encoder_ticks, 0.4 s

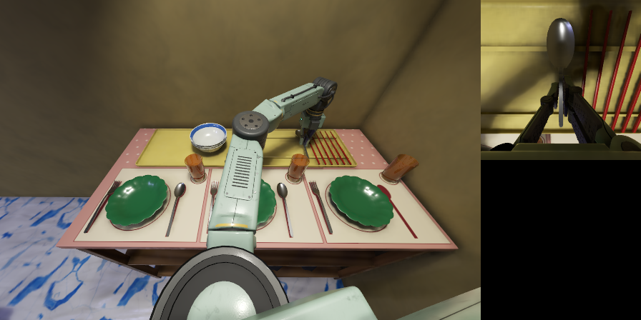R joints 15 97 92 54 -97 -93 126, 724 -449 38, -1 0 -100, -25 -97 0, 7. Torso joints 583. Base. Head -14 47. Camera 233 -19 533, 66 -16 -73, -24 -97 0
2219,3152,3097,2657,941,995,3480,7,583,0,0,2048,1889,2583

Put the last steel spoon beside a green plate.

2238,3192,3074,2747,914,967,3367,0,584,0,0,2048,1888,2583
